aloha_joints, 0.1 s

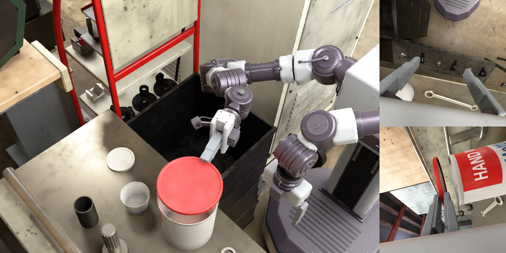R joints 58 51 -27 126 -43 -42 4, 629 -196 201, 94 34 3, 2 1 -100, 8. L joints 143 -9 -138 83 -36 58 -172, 513 -28 76, 0 0 -100, 0 100 0, 104. Torso joints 531. Camera 1054 198 1093, -43 -44 -79, -72 69 1
[2.497, -0.153, -2.404, 1.456, -0.631, 1.005, -3.003, 1.00, 1.010, 0.895, -0.466, 2.205, -0.743, -0.740, 0.066, 0.08, 0.531]

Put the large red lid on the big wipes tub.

[2.497, -0.152, -2.404, 1.456, -0.630, 1.005, -3.003, 1.00, 1.000, 0.896, -0.464, 2.206, -0.733, -0.741, 0.056, 0.00, 0.531]
